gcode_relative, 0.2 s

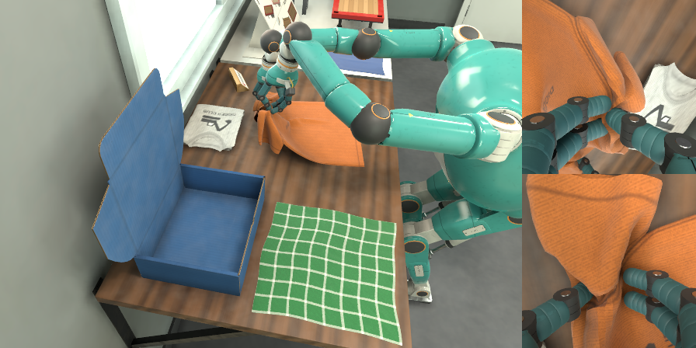R 698 -59 17, 0 0 -100, -100 6 0, 25, tips 0 -22 145, 12 21 146, -12 21 145. L 663 128 143, 26 0 -96, 88 40 24, 0, tips 0 6 142, 12 -6 144, -12 -7 144. Base. Camera 514 1051 825, 13 -68 -72, -98 -20 1

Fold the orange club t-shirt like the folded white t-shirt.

T1 G91 G1 X0.0 Y0.0 Z0.0 A0.0 B0.0 C0.0 S29.5
T1 M100 (thumb) 0.0 4.1 0.2
T1 M100 (index) 0.0 -3.4 -0.4
T1 M100 (middle) 0.0 -2.0 0.5
